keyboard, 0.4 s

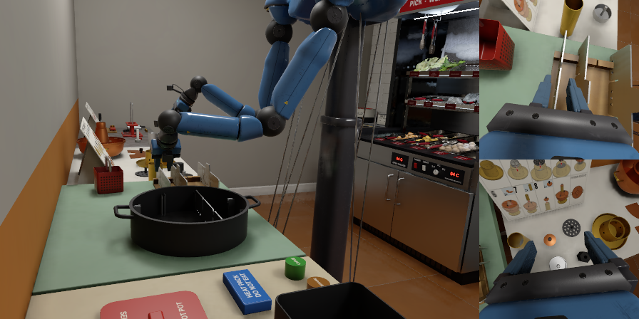R -313 203 1693, -61 79 5, -19 -21 96, 94. L -259 313 1306, -21 79 58, 94 0 35, 32. Base. Camera 1210, 1 21 98, 100 -4 0

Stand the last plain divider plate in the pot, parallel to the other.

L> f31
